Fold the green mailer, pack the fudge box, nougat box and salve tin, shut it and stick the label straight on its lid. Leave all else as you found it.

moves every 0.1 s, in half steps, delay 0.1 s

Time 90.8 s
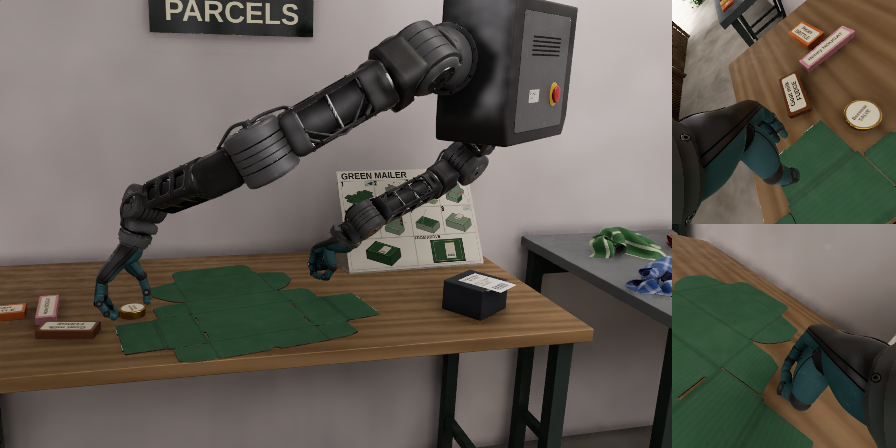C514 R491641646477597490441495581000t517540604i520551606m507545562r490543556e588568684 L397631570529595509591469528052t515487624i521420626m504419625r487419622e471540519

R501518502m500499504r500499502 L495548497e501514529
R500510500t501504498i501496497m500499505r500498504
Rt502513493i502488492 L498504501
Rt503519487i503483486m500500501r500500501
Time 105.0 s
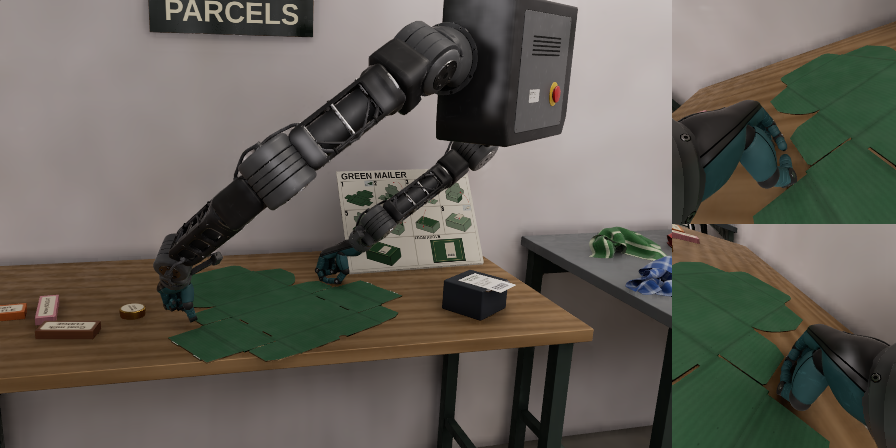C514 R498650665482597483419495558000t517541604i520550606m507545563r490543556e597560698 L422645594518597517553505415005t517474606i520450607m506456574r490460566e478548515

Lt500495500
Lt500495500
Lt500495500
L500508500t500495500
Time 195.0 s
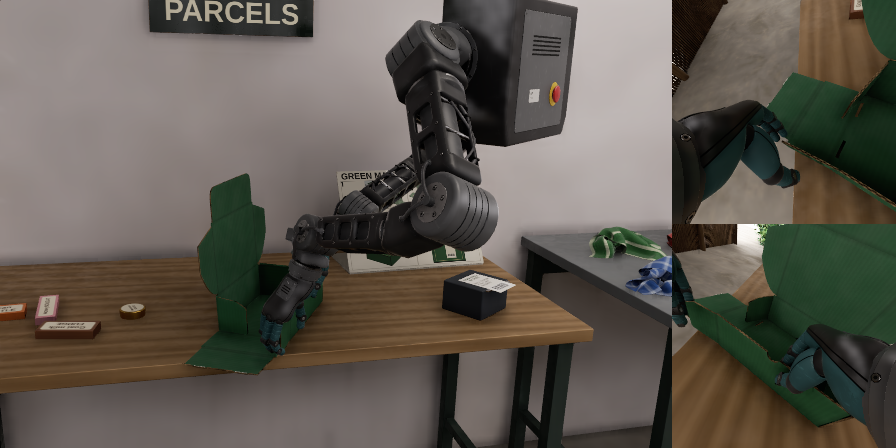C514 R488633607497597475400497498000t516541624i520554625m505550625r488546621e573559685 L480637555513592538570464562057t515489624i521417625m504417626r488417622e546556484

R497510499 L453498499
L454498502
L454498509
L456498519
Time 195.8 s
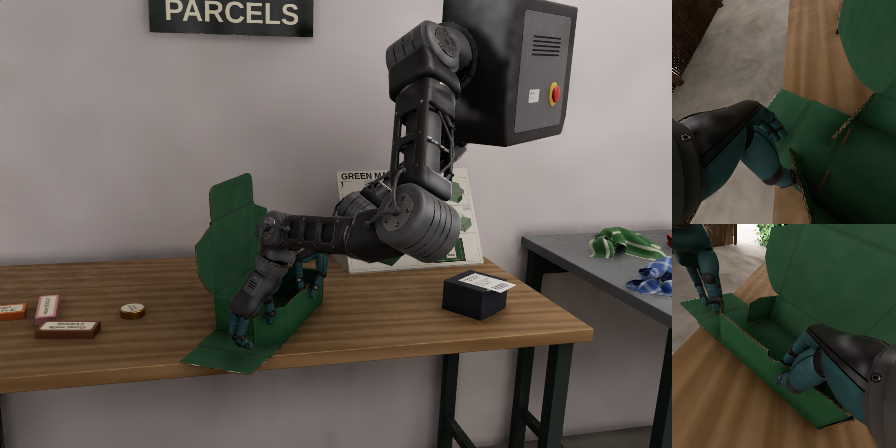C514 R488634607497597475400496498000t516541624i520554625m505550625r488545621e573560684 L463637561513592538571464560056t513488624i521417625m504417626r488417622e533562490

L499500555
L510502556t503502501
L523502549
L533500542t503502501
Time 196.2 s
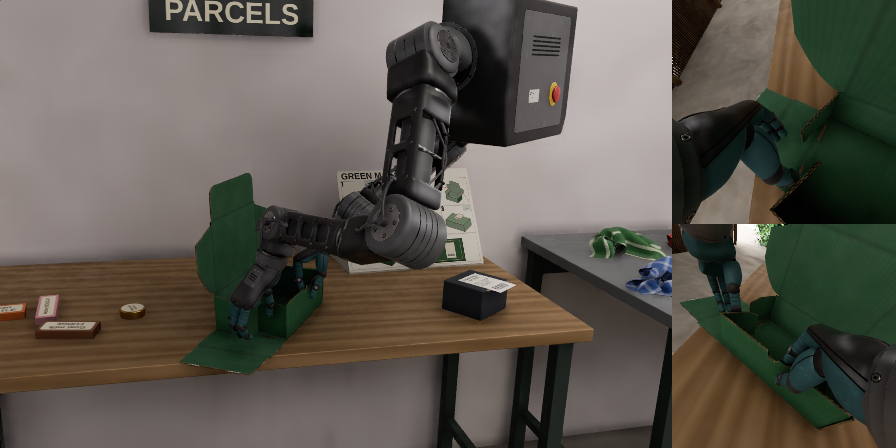C514 R488634607497597475400496499000t516541624i520554625m505550625r488545621e573560684 L463637573513592538571465560056t515488624i521417625m504417626r488417622e530567497

L537500530t502503500
L537502522
L532502513
L523502507t499502499e505498496
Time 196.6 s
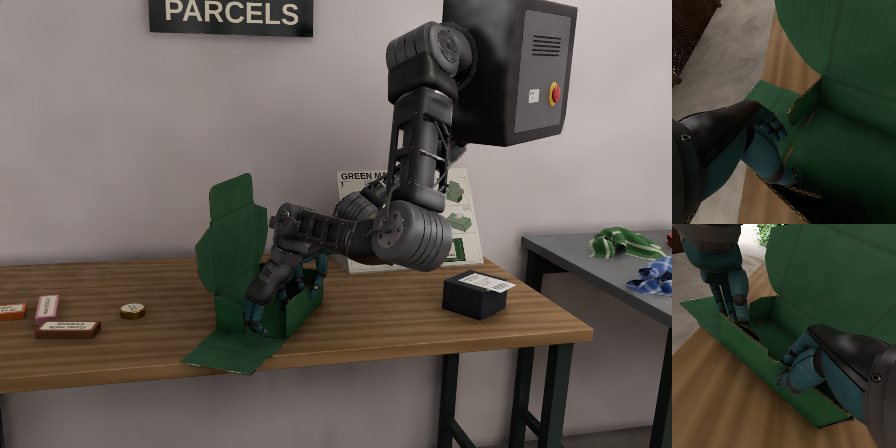C514 R488634607497597475400497498000t516541624i520554625m505550625r488545621e573560684 L470637578513592538571464560057t518489625i521417625m504417626r488417622e533570501

L513500502
L503500497t498502499
L480502485t497502500
L459500471t496502500
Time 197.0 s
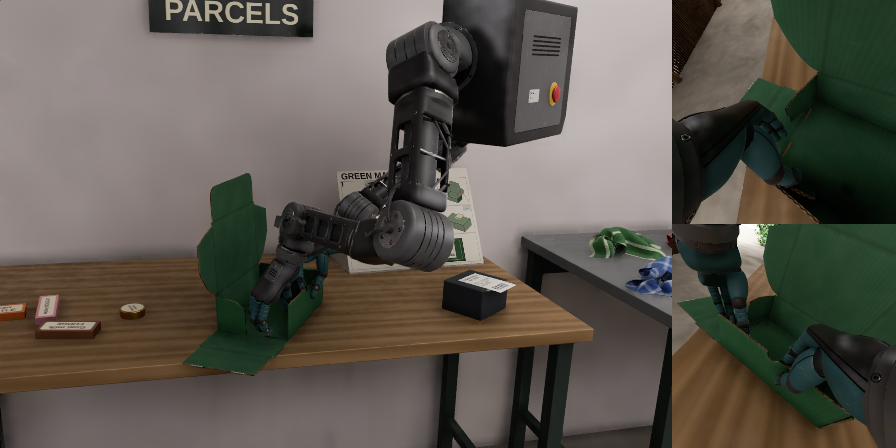C514 R488634607497597475400497498000t516541624i520554625m505550625r488545621e573560684 L471636579513591538571464561057t518490624i521417625m504417626r488417622e533570500

L452494457t496501500
L460488448t497500500
L470486440t500499500
L477484442e496470461
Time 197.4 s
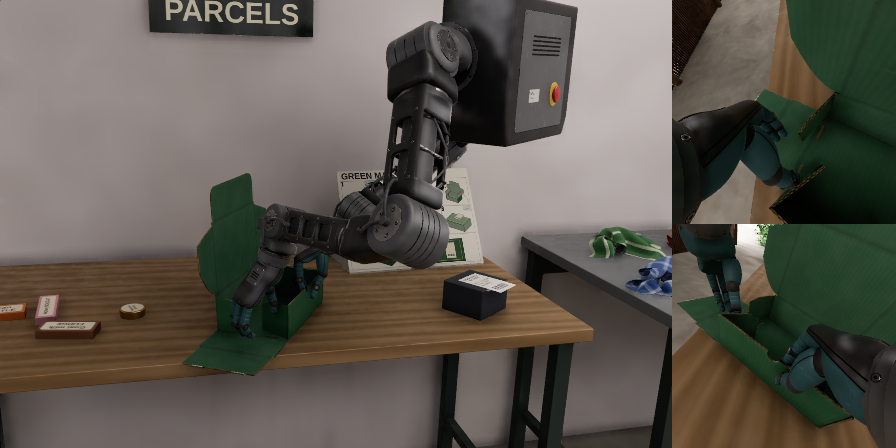C514 R488634607497597475400497498000t516541624i520554625m505550625r488545621e573560684 L463635570513591538571464560059t514491624i521417625m504417626r488417622e531567497

L486490463
hold
Rt498534481i499475487r500498499 L500500500
hold
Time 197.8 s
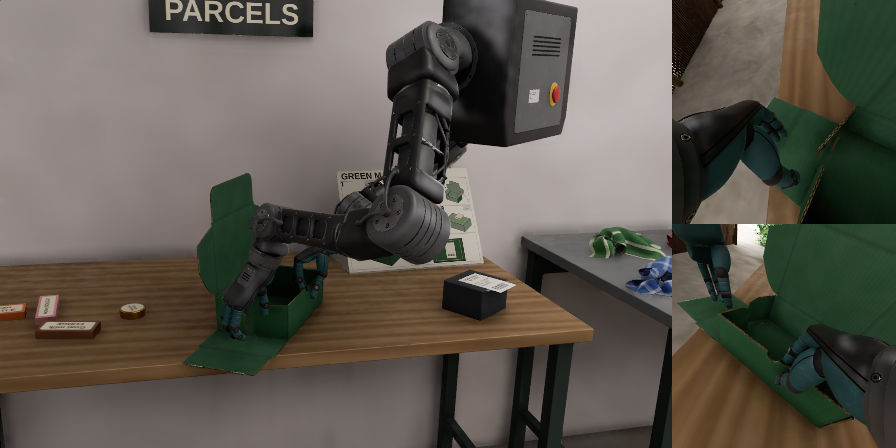C514 R488634607497597475400497498000t516541624i520554625m505550625r488545621e573560684 L460634563513591538571464560058t515490624i521417625m504417626r488417622e530563491

hold
L492484456504492501500t500497500i500502500m500503500r500502500
R503504501 L484466415510482499500t501495500m500501500
R502490499 L482458388512478498500t501488499i500506499m500503499r500502500
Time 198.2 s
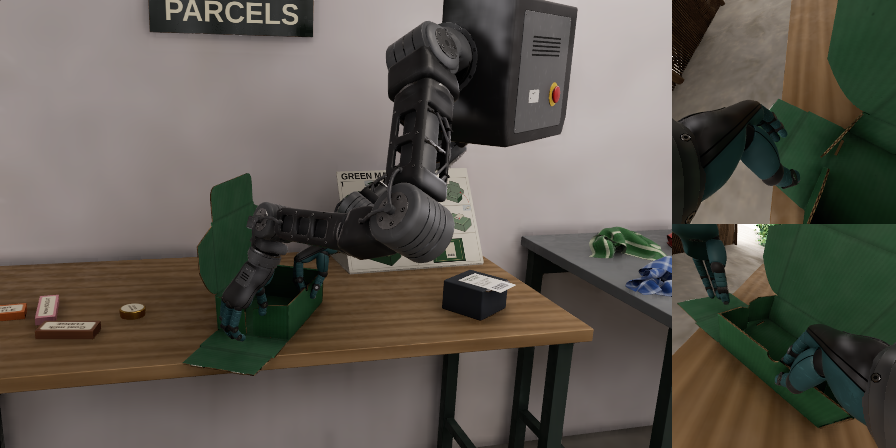C514 R488634607497597475400497498000t516541624i520554625m505550625r488546621e573560684 L459631558512591540569463562055t515489624i521418625m504418626r488418622e531562490

R502474499e492484513 L482462396514478497500t500496500i500503500e540452455
R500462500 L483484411513476489500t500502500i500499500m500501500e524466471
R498458501 L482508428513474481500i500498501
R498458501 L487536456510476473500
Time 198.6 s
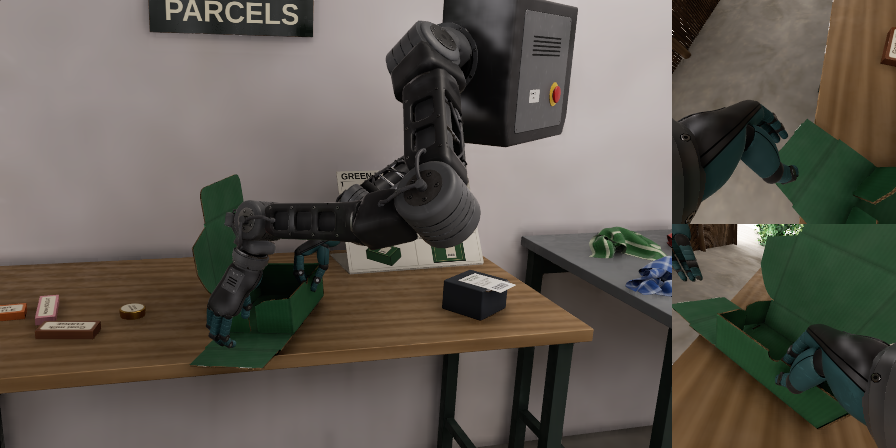C514 R489629606497597475400497498000t516541624i520554625m505551625r487546621e572557686 L455626538509586551555453569049t515484624i521421625m504420625r488419622e539552481

R499460503 L493556479509478470500
R501476502 L496566493508480468500
R500490500 L497564497508482468500
L499540498506490479500
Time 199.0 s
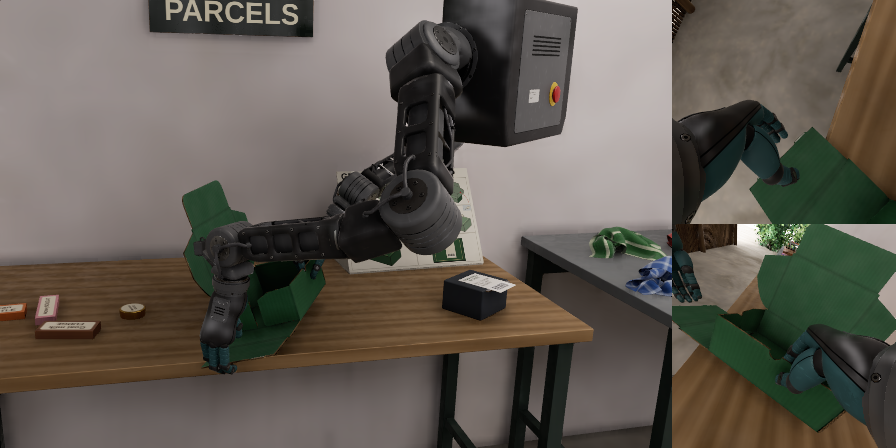C514 R488622607498597476400497498000t516541623i520554626m505551625r487547621e571555689 L454637534519579559532438572052t515486624i521420626m504419625r488419622e533556484

L499516498
hold
L500500500
L499500504
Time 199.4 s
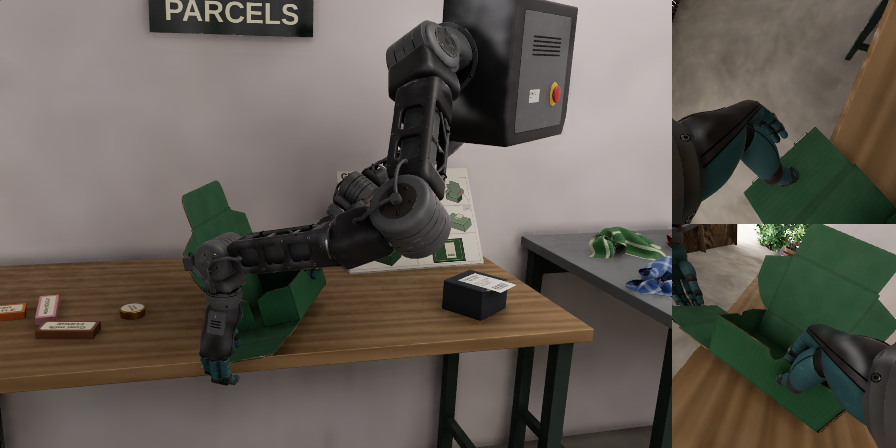C514 R488622607498597475400497498000t516542623i520555626m505551625r487547621e571555689 L454641534522576561526435572052t515487624i521420626m504419625r488419622e530559487

L505500522
L513500538e496506506
L516500549
Rt498533482i498474486r502495498 L514498548
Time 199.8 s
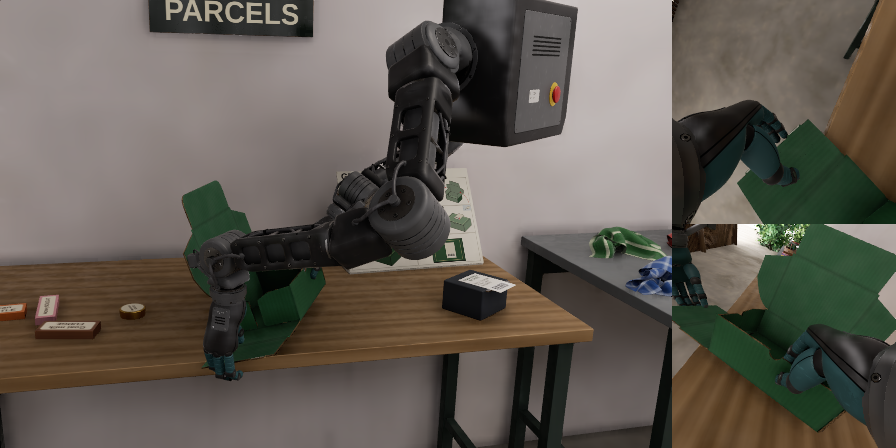C514 R488622607498597475400497498000t516541623i520554626m505551625r487547621e571555689 L456641539522576561526435572052t515487624i521420626m504419625r488419622e530559488

L509480535500504506500
R500502500 L507462521498510513500t500503500i500497499m500498500r500498500
R499512498 L506456513496512518500
R499524498 L507462515494512521500i500497499
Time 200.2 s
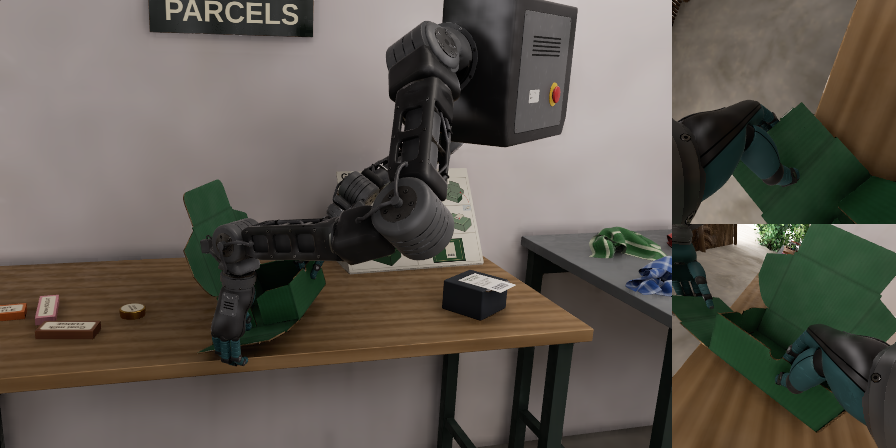C514 R488622607498597475400497498000t516541624i522554626m505551625r488547622e571555689 L458636545520579559533438571054t515488624i521418625m504419625r488418622e531559488

R500532500 L508464518494510521500i500499500
R502532499 L508464518494510521500t500503500i500497500m500497500r500497500
R502532499i497476487 L508464523494510519500
R500532500 L509466527493508517500
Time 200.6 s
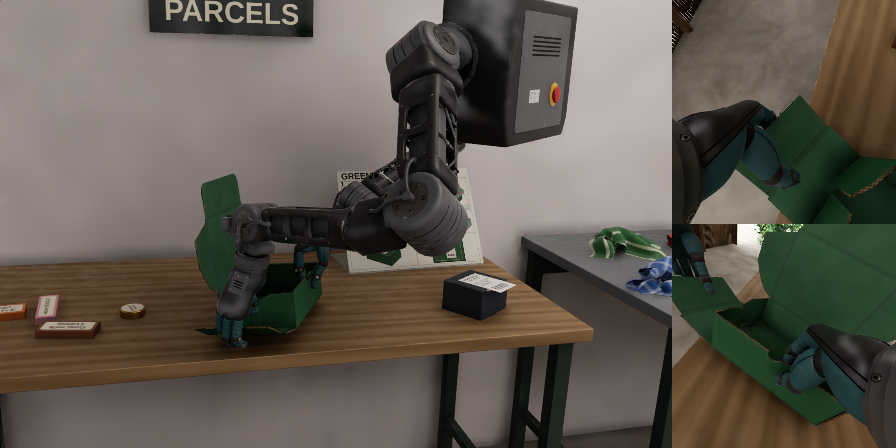C514 R488629607498597475400497498000t516541624i522554625m505551625r488547622e572557687 L459628549511583554547448571060t515490624i521414625m504416625r488416622e535557485

R500532500e498506488 L510466530493506517500i500500501e507494496
R500528500 L514468529493506517500t500503500i500498501m500497500r500497500
R499520503 L513470532492504513500
R501512504 L512474536492500509500
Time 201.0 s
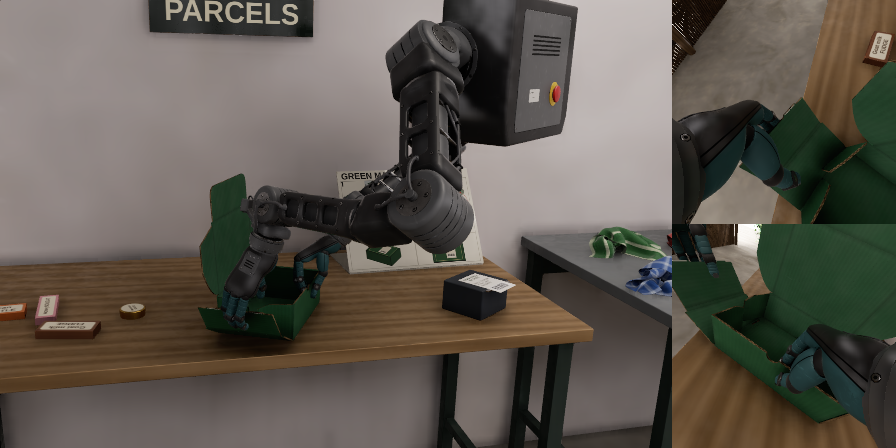C514 R488634606497597475400497498000t516540624i522553625m505551625r488547622e572559685 L461621554504587549557458571066t515493624i521410625m504414625r488413622e537556484

L511476540493498504500i500502500
L513478540495498504500t500503500i500499500m500497500r500497500
L514484544495500504500i501500500
L515492546494500502500e478522524
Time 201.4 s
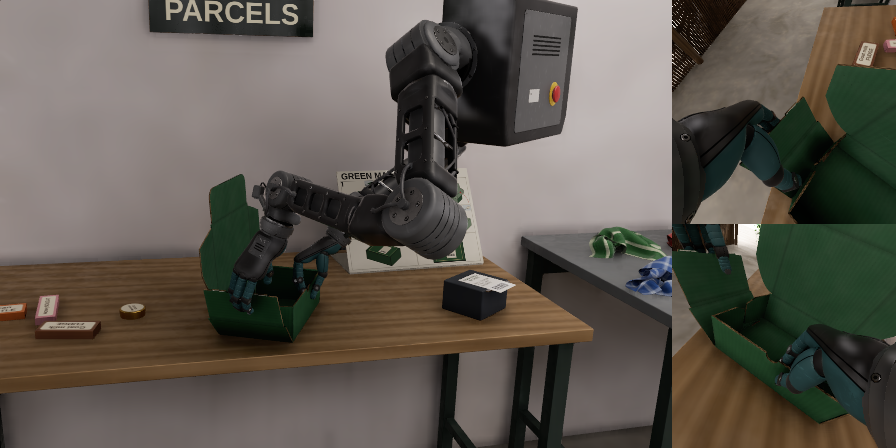C514 R488634606497597475400497498000t516540624i522553625m505550625r488547622e572559684 L463616562499589545557464574071t515495624i521408625m504411625r488410622e535559487

L515494546496498501500i500502500e479522526
L515498546496498501500t500503500i500500501m500497500r500497500e484524528
L518510553e489530537
L520522559e490532541
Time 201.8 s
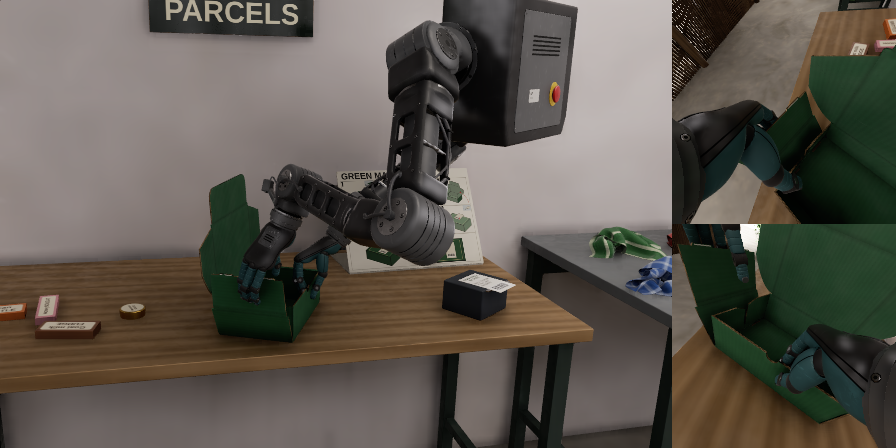C514 R488634606497597475400497498000t516540624i522553625m505550625r488547622e572559684 L466615571497591541557467575076t515498624i521406626m504408625r488408622e532564493

L516520549i500502500
L511512534
L506504517
Li499502500
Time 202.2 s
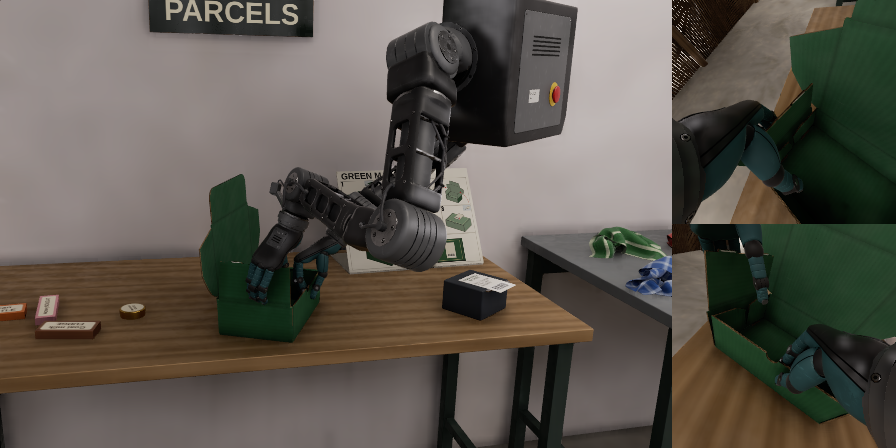C514 R488634606497597475400497498000t516540624i522553625m505550625r488547622e572559684 L469619580498591541557467575078t515499624i521406626m504407625r488406622e530569500

Li499503500
Ri497477488m499493497
hold
Li500502500
Rt499535481m500495498 L503502501
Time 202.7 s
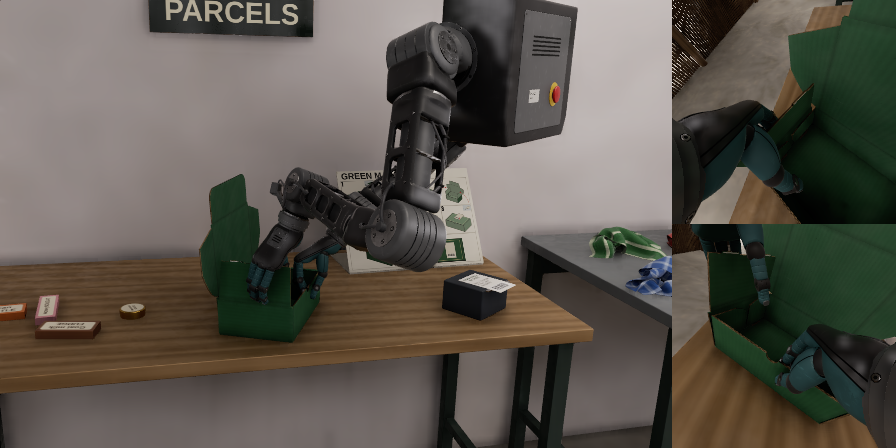C514 R488634606497597475400497498000t516540624i522553625m504550625r488547622e572559684 L469619580498591542557467575077t515499624i520407625m504407625r488406622e530570501

hold
hold
Li501502500
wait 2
L505498496509498495500
L510494491518498490500i500502501
L511492488523498488500
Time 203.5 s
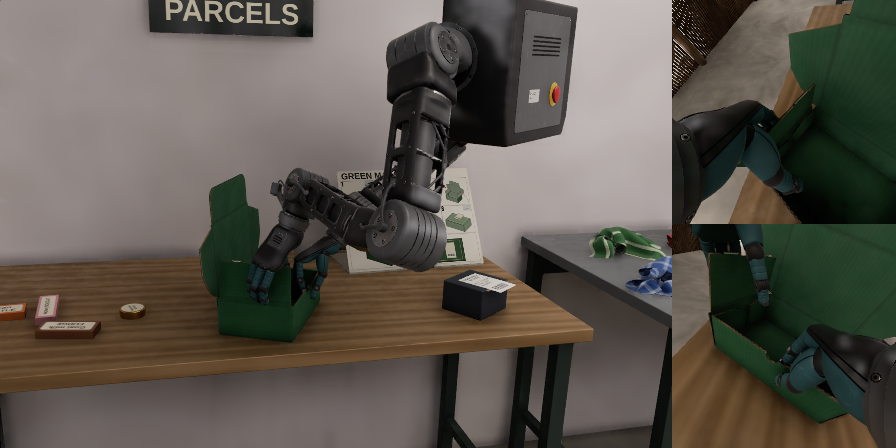C514 R488634606497597475400497498000t516540624i522553625m503551625r488547622e572559684 L469619580499590543556465575077t515499624i522407625m504407625r488406622e531569500

L510492491523498488500
L508496499514498491500i499502500
L505498509
L503498516502500499500
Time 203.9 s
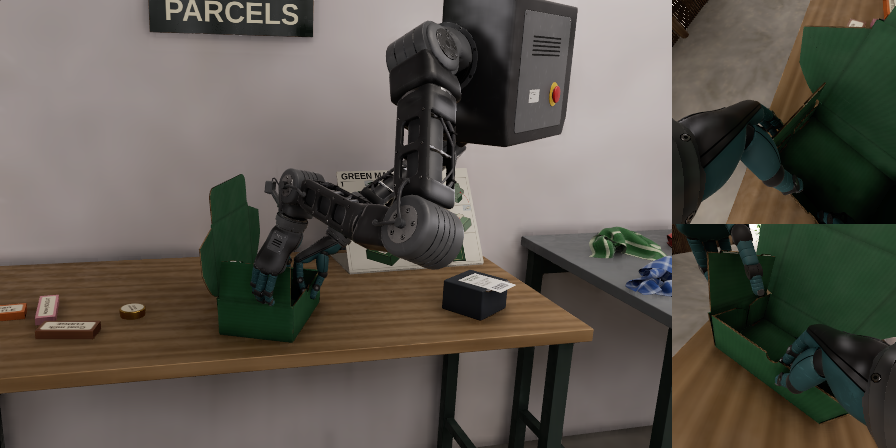C514 R488634606497597475400497498000t516540624i522553625m503551625r488547622e572559684 L471617579505583556552450570077t515499624i521407626m504407625r488406622e536567496

L503500516
L504500518e492504507
L505502522
L507506527
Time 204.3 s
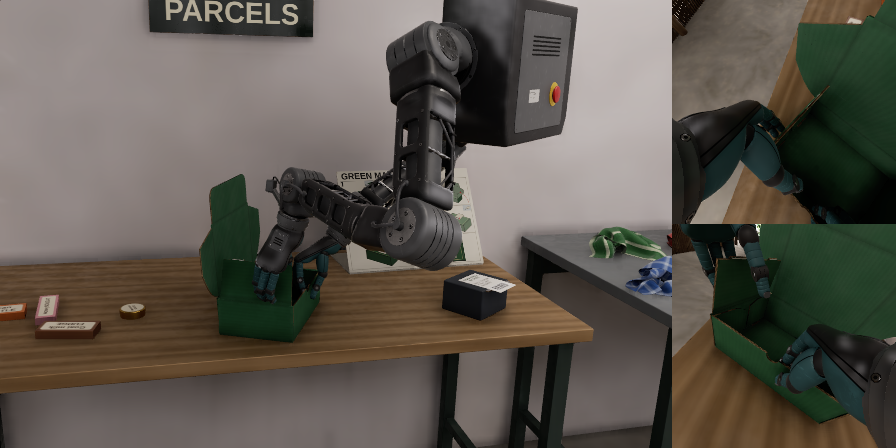C514 R488634606497597475400497498000t516540624i522553625m503551625r488547622e572559684 L472617581505583556551450570079t515499624i520404625m504407625r488406622e535568498

L511512532i501506501
L513522538i501507501
L514530537i500509502m500506501
L515534533503500495500m499508502
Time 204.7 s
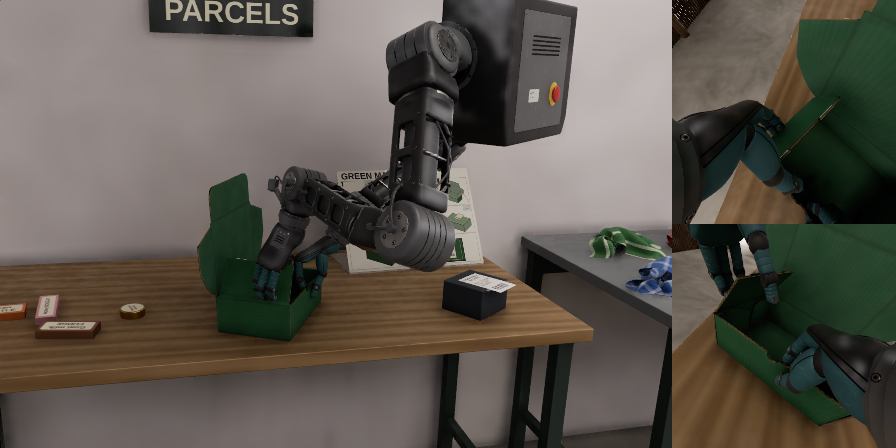C514 R488634607497597476400497499000t515540624i521553625m503550625r488546621e572559685 L472617586503584555552452571082t515499624i522403625m504401624r488406622e534570501

L516536535504498492500i499508501m499509503
Rt505537479i498479489m502491494 Lm500509504
Li500501500m500510504
Li500496499
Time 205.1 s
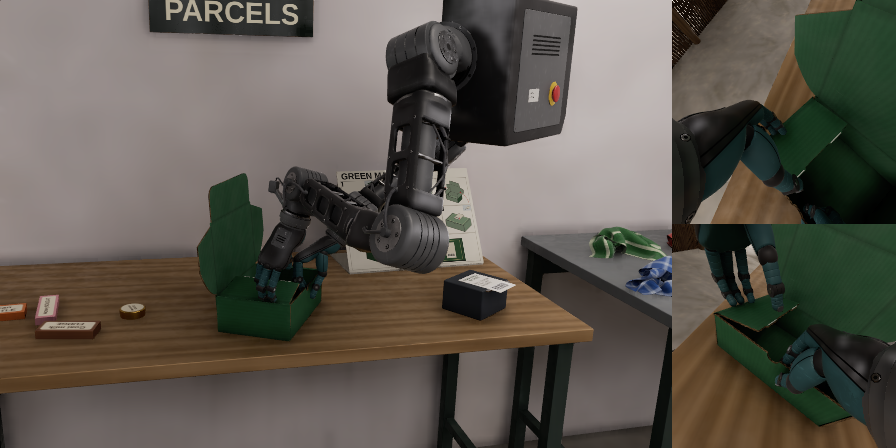C514 R488634607497597476400497499000t515540624i521553625m504550625r488546621e572559685 L472619588502586550550456574077t515499624i521412626m504403624r487405620e532573506

L513526515i500495499m500500501r498502503
Lm500497499
Li500498500m500496499r497493501
L506514498505498496500m500496499r497492501
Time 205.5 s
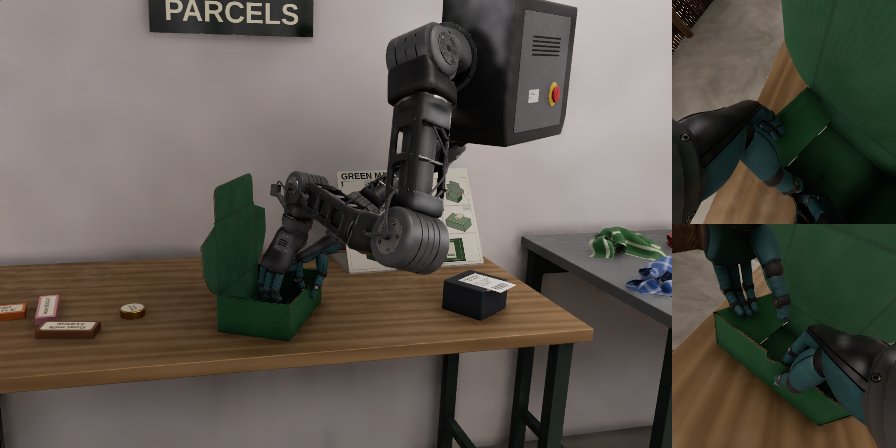C514 R488634607497597476400497498000t517540624i521553625m507550625r489546621e572559685 L473621591504584553550452572075t515499624i521408625m504411627r489412622e533573506

L503520497502496493500m500496499r497490500
Rt503536480m498490494r500496498 L503528497499494492500m500495499r497490500
L504532494497494492500r496489499
Rt501519492i499489496m498494497r500498499 L508520491496498499500m499492500r496488499
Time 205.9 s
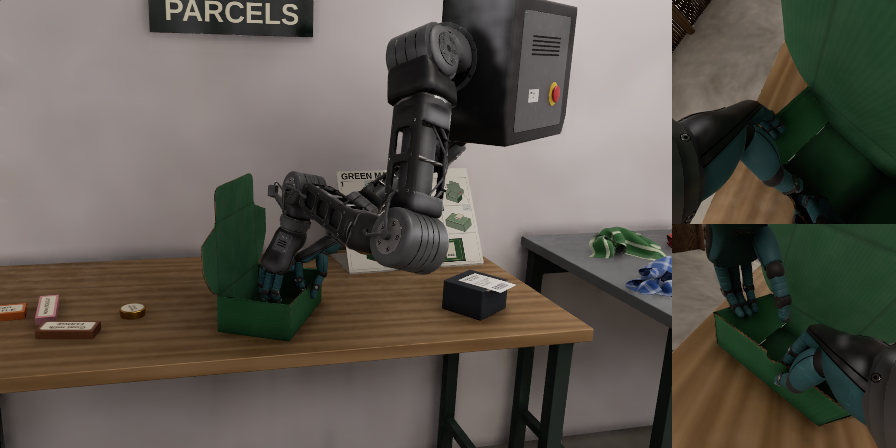C514 R488634607497597476400497498000t517540624i521553625m507550624r488546621e572559685 L473622591505585553547451573075t515499624i521407625m504412625r488412622e533574508

Rt500501500i500499500m501500500r501500500 L510494486495506510500m499490500r496487498
R504508494t500498500i500502500m501502500r501502500 L511470477494516519500r496487498e494480462
Rt500496500i500504500m501504500r500504500 L506454473490522520500r497487498e485474454
R501494504t499500500i500501500m500501500r500501500 L503452470487524517500m500502500r499492499e479470454
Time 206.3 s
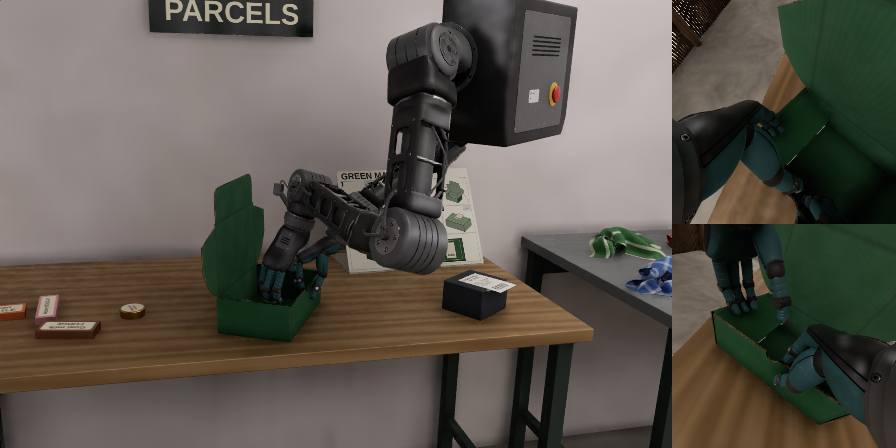C514 R488634606497597475400497498000t518539625i521555626m507552625r488547621e572559684 L474620589501588548553459574079t515499624i521407625m504403625r486405622e532573506

R502470506t499498500i500502500m501502500r500502500 L500456468485526511500m500504501r501500500
R500452506t499486500i500514500m501513501r500522501 L501460464484528509500r503507501
R500446506t499482500m500518501r500529502 L498462463484528508500r503509501
R500448506t499484500i500516500m498517501r500522500e495474523 L500472468487522506500m500501500
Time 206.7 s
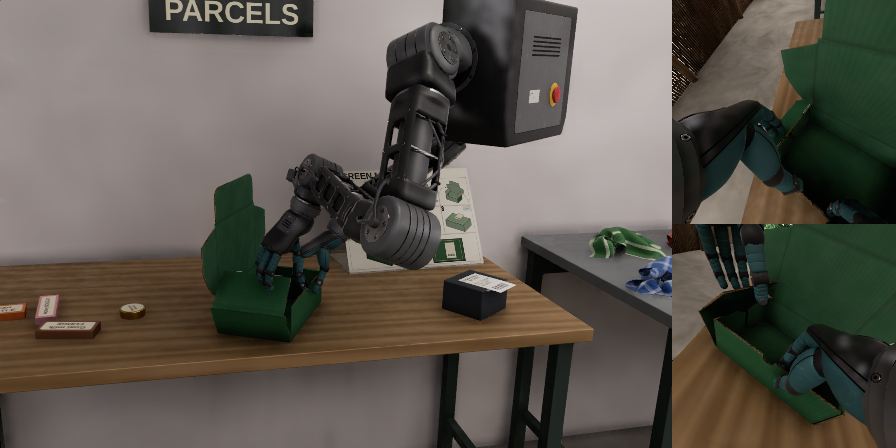C514 R488629607497597475400497498008t517535624i521559625m508557625r488553622e572558687 L474610582500593538570473566078t515499624i521407625m504406625r486399621e527567497

R502448506m498510500e493474523 L499486485
R502460506t499497500m499505499r499502499 L499498498498502501500
R501480504m498503499 L501500502
hold
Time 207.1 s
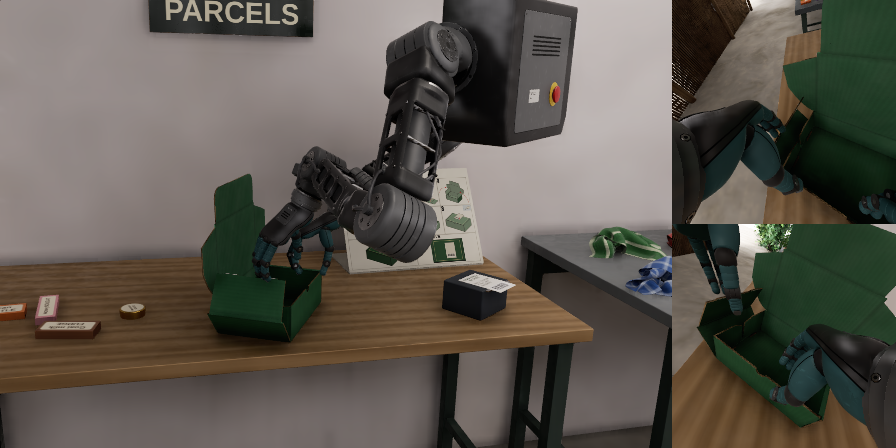C514 R489619609497597476400497498040t516519624i521574625m506574626r488575622e571553691 L474607578501595532576478561078t515499624i521407625m504407625r488406622e525563492

hold
Rm499500500
Lt500501500i500499500m500501500
Lt500503500i498496500m500514497r500508500
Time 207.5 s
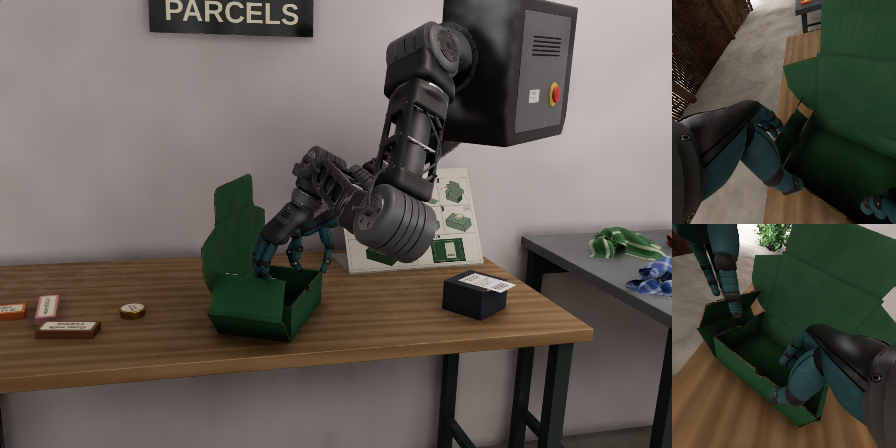C514 R489619609498597476400497498041t515519625i521575625m504575625r487575622e571553691 L474607578501595532576479561078t515499624i521407625m504407625r488406622e525563492

Lt500508500i496492500m501536483r500533491
Lt500511499i495490498m502544463r502551467
Lt500509499i496492498m502534458r502544452
Lm501515470r502521458
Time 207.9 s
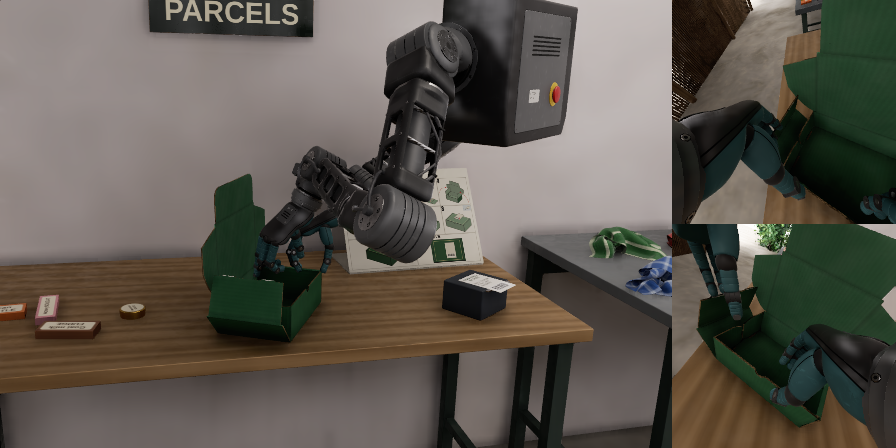C514 R489619609498597475400497498041t515519625i521575625m504575625r487575622e571553691 L474607578501595532576479561071t515509624i517397625m505448599r488450602e525563492

Li499497499
Lm500502493r500499490
Lm500500495
Rt500499500i500502500m500499500
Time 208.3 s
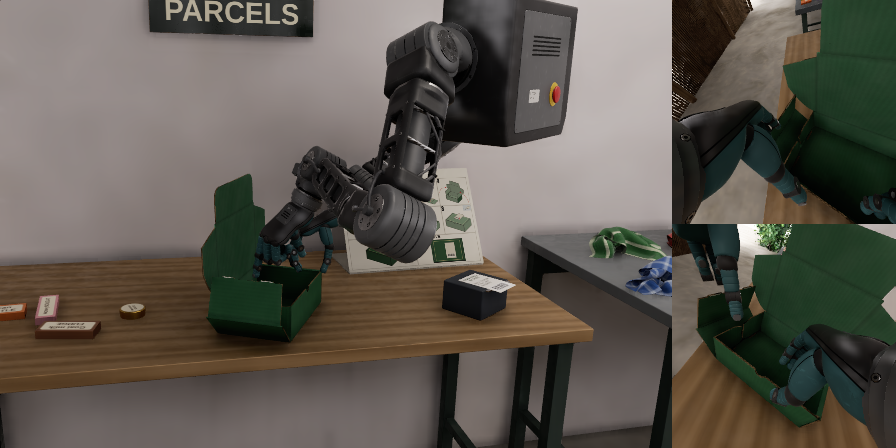C514 R489619609498597475400497498041t515519625i521575625m504575625r487575622e571553691 L474607578501595532576479561071t515512623i515394624m506457577r490460568e525563492

Rt500493501i499509501m500491497r500495498
Rt500482501i497520501m501476479r501480487
Rt500474499i495523499m502470459r502465463
Rt500476498i495521497m502478458r503470455
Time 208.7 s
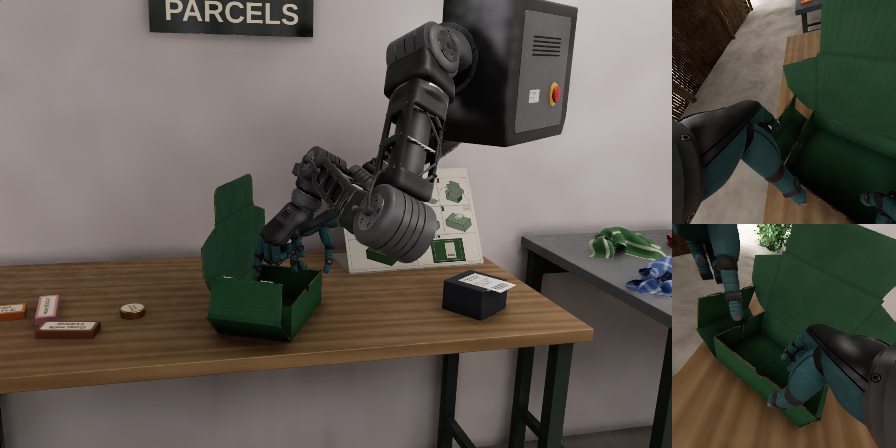C514 R489619609498597475400497498050t515507626i519589627m504557613r488562614e571553691 L474607578501595532576479561071t515512623i515394624m506456574r489459567e525563492

Rm501492475r502485463
Rm501498491
Rm500500495r500499492
Rm500501495r500501495
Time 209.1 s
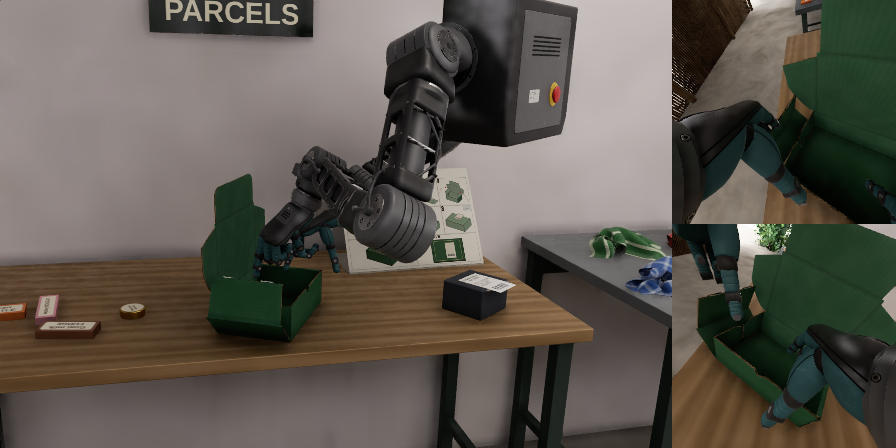C514 R489619609498597475400497498070t515488623i515605624m506543579r490539571e571553691 L474607578501595532576479561071t515512623i515394624m506456574r489459567e525563492

hold
hold
Rr500501499
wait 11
R487500500494504500500t500504501i500496501 L489500493507524496500t501498501i500502501
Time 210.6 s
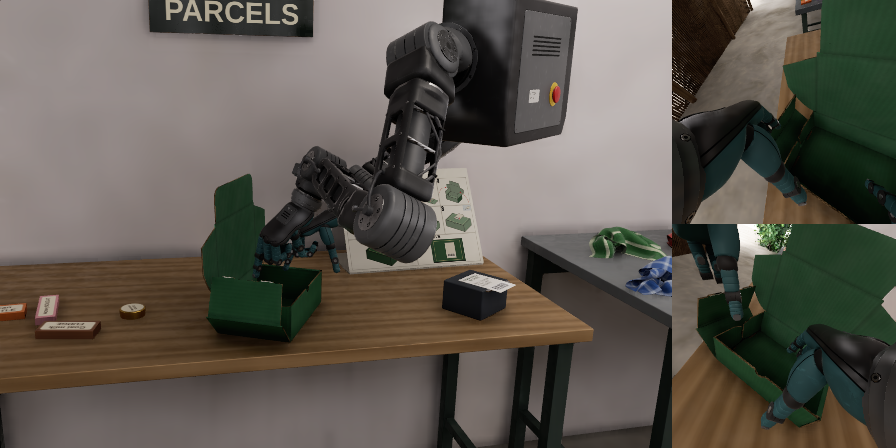C514 R489619609498597475400497498071t515488623i515605624m506544574r490540566e571553691 L474607578501595532576479561071t515512623i515394624m506456574r489459567e525563492

R475498500487508500500t500517502i500483502 L479498486513548489500t501489501i500511501
R467498496484512501500t500516501 L472496480515560489500t500488501i500511501e468410428
R470498497484512501500t500513500i500487500 L472496484517562488500t500487501i500514501
R471500501484512501500t500509500i500490500 L475496487517562488500i500513500
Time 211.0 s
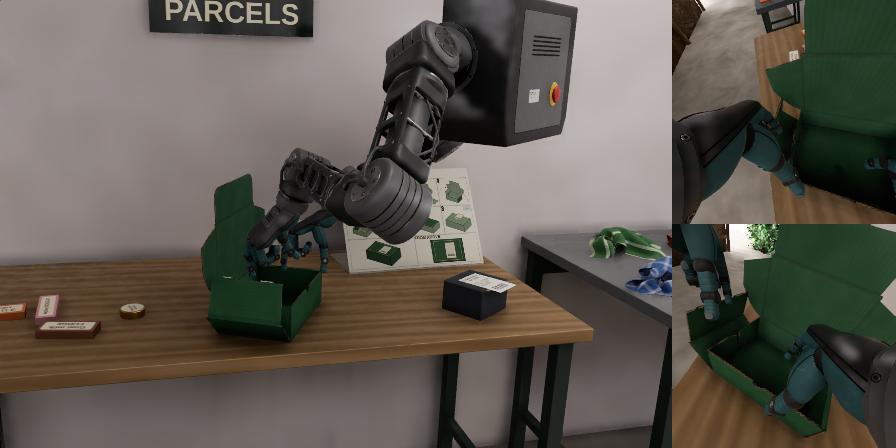C514 R484618608496594467400497505048t515503625i515590626m506544574r490540566e571554690 L471606575518591537590469532057t515503624i515405625m506456574r490459567e521552483

R469498502484512501500t500514500i500489500 L474496485517560488500i500513500
R468498498484512501500t500514500i500488500 L472496484518560490500t500498498i500504500
R470498497484512501500i500494500 L472496486518560492500t500493499i500503500
R470502497484512501500t501507499i501491499m500500499r500500499 L474496485520560496500t500491499i500502500
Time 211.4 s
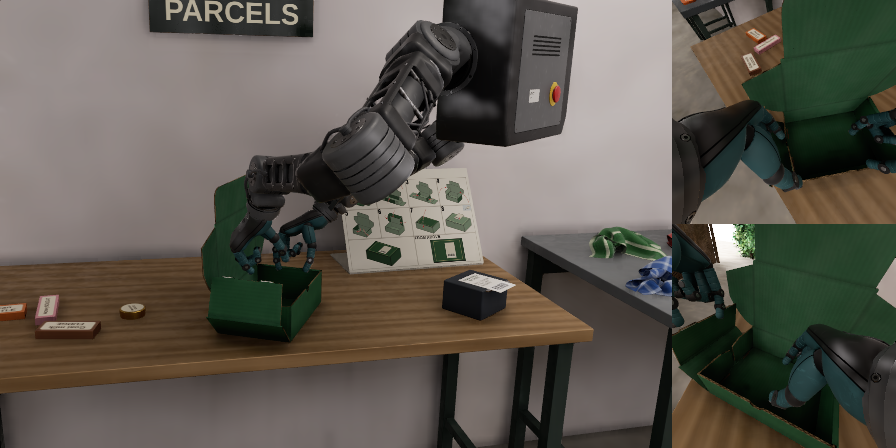C514 R477618607492590457401498513028t515517625i515577626m506544574r490540566e571556687 L467606572541584534591461487043t515495625i515417625m506456574r490459567e513535475

R470506499485512501500t500501500i500497500m500499500r499500500 L478498484521558499500t500496500i500507500m500500499r501500498
R472516497485510501500t501505499i501491499r500500499 L479500482523558507500i500498500m501500500r501500499
R473524494485510501500t501518496i502480495m500500497r500500497 L483502480527556512500
R481534494490508501500t500499500i500501500m500501500r501500500 L486504477528554516500
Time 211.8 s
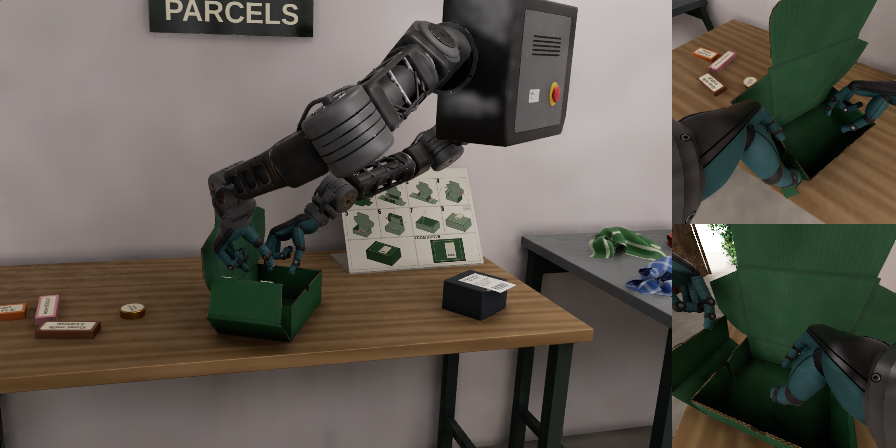C514 R471619606488585448402499521018t516523624i516569625m506543574r490540566e571559683 L462605569553581526577468445037t515490625i515420625m506456574r490459565e506526474

R489536493r500500501 L490506476530552520500
R496540495m500500502e496510480 L494506477532548525500
R498540494500500500500i499505501e494508481 L496508476535546529500
R498540494e497510478 L496508474537542530500
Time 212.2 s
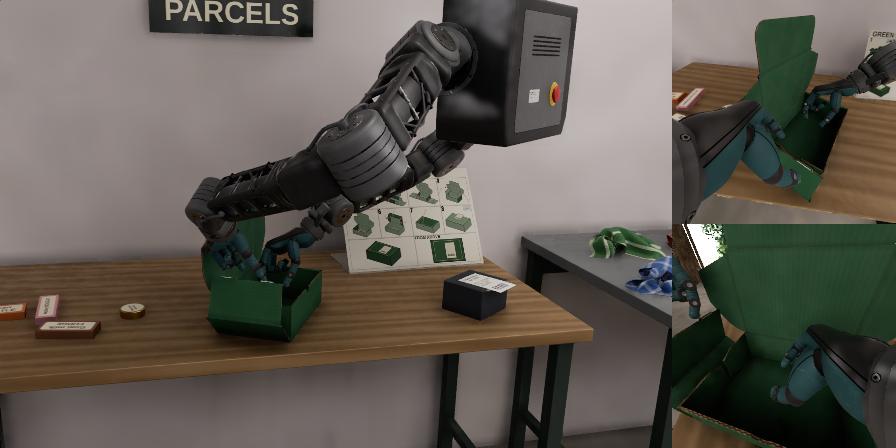C514 R468627605487583446403500523022t515521624i516572625m506544574r490540566e570562678 L460606564549583526555494417038t515490625i515417625m507456574r490459566e511534475

R500542494e498512475 L496508474538540532500
R499542492e498510473 L498510473538540532500
R498542494 L497510472539540534500
R498538494 L495510472539538534500
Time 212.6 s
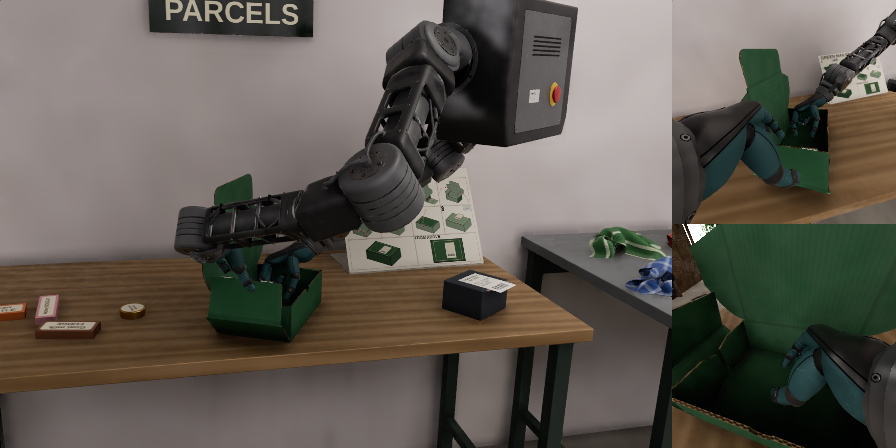C514 R468636603487583445403500523023t515520624i515573626m506544574r490540566e569564673 L459608559539584537527528408038t515490625i515417625m507456574r490459566e518546479

R498538494 L495512472539538534500
R501532496 L498516473538538532500
R499524498 L496520474539534534500i500501500
R500518500 L496538476540528533500t500495500i500505500m499500499
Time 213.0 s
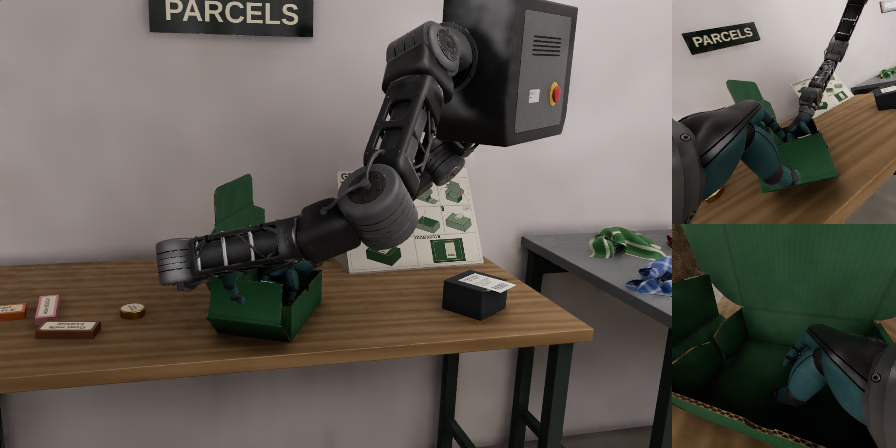C514 R468643602487583445403500523023t515520624i515573626m506544574r490540566e569565668 L458611554531580551493555417038t515490625i515417625m507456574r490459566e518555487

R500518500 L499558477541520529500t500500499i500501500m499500500
R503522501 L501574485536504520500t500499500
R504526501t499501500 L502582493527490510500t500502500
R506528500t498503500i499504500 L505584496521484506500
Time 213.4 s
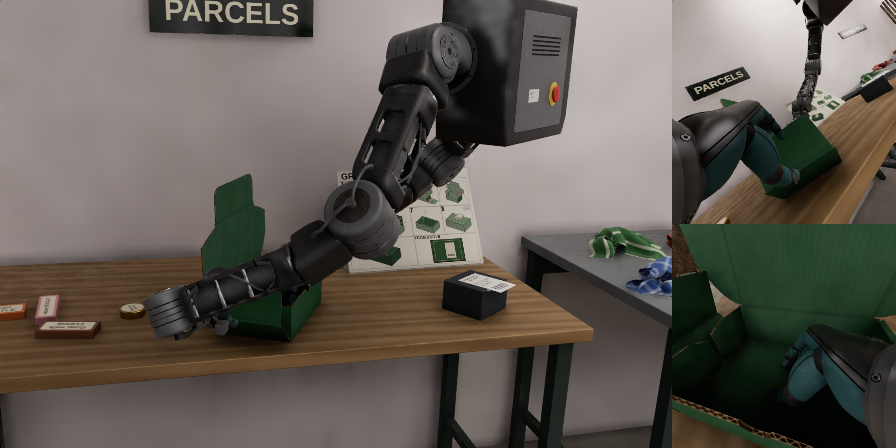C514 R467644603486582445403499523023t517518624i516570625m506543574r490540566e568566666 L457622551522568570475573437036t515489624i515418625m506456574r490459566e513563498

L506578498518484503500
Rt496504500i498506500 L506550498511488501500
Rt496502500i498504501
Rt497506499i499498500m500500499r500500499
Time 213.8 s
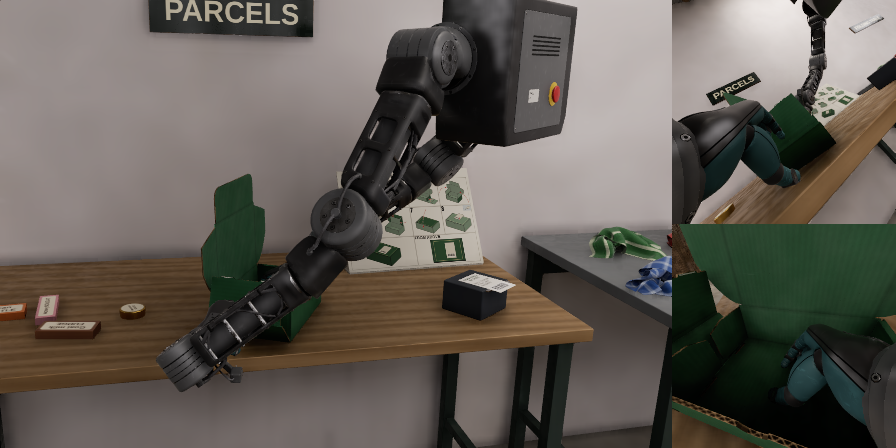C514 R467644603487582444403500523023t518518624i516570624m506543574r490540566e568565666 L457635552514559579480580444037t515489624i515418625m506456574r490459566e507568510

Rt498511498i500492499m500500497r500500497
Rt499517497i501488497 L501502496
Rt498516498i500489498m500500497r500500497
R514524497t498508499i500494499m500500497r500500497 L508500510502500499500t500501500i500499500
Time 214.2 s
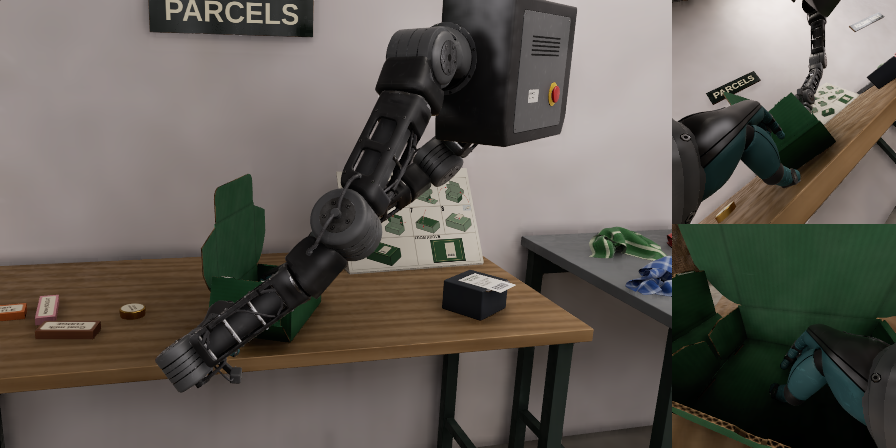C514 R466645603486582445403499523012t519527623i517566623m506543571r490540563e568566665 L457635551514560579480580443037t515489624i515418625m506456574r490459566e507568510

Rt497500501i499500501m500500497 L514498531
Rt497496501i499504502m500500497r500500497 L518498547504500499500t500499500i500501500
Rt496494501i498505502m500500497 L517494551i500501500e523510501
Rt496493502i498506502m500501498r500501499 L518492553500500500500e527508493
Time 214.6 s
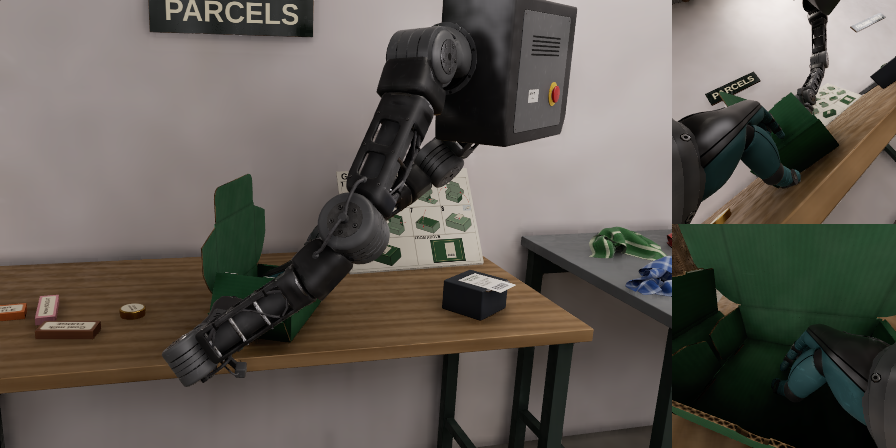C514 R466645603485582445403498523006t519532623i517563623m506544568r490540560e568566665 L459634558514558580480581445038t515489624i515417625m506456574r490459566e510570510

Rt496492502i498507502m500500501r500501501 L518488553494500502500
Rr500501502 L518484553488500502500t500497500i500504500
Ri499508502m500500503r500500503 L517480551482498504500t500490499i501511499m501500498r500500499
Rt497491502m500500503 L516480547477498506500t501482498i502518498m501500497r500500497
